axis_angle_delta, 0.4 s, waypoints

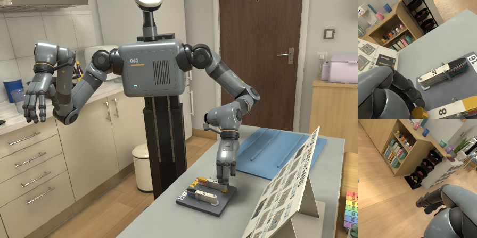R 480 -301 325, 0 1 -100, 100 0 0, 96, tips 17 -13 122, 29 106 123, 6 107 125, -18 107 121. L 509 289 65, 0 0 -100, -99 16 0, 15, tips 16 -31 123, 25 -62 124, 6 -62 124, -14 -43 56. Base. Camera 1338 241 596, -93 -10 -34, -8 99 -7

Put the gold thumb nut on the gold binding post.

right thumb: 0.0 0.0 0.0
left position: 0.0 -0.1 -0.1; gripper: 0.0; thumb: 0.2 -1.3 -0.4; index: 0.0 0.6 -0.2; middle: 0.0 0.6 -0.2; ring: 0.0 0.0 0.0
